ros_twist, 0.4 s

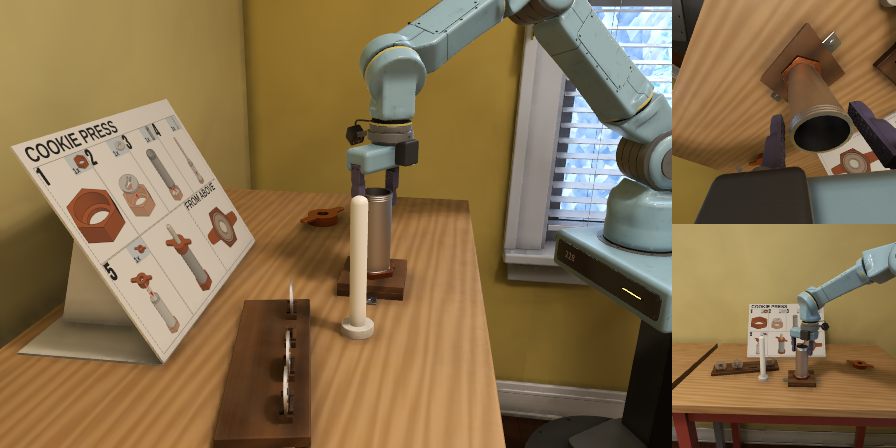R 630 90 996, 0 0 -100, 84 54 0, 64. Base. Camera 918 922 1256, -23 -92 -33, -97 24 0

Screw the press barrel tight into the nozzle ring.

twist: {linear: {x: 0.035, y: -0.027, z: -0.003}, angular: {x: -0.01, y: 0.00, z: 1.50}}
gripper: {position: 0.064}
cmd_vel: {linear: {x: 0.000, y: 0.000}, angular: {z: 0.000}}
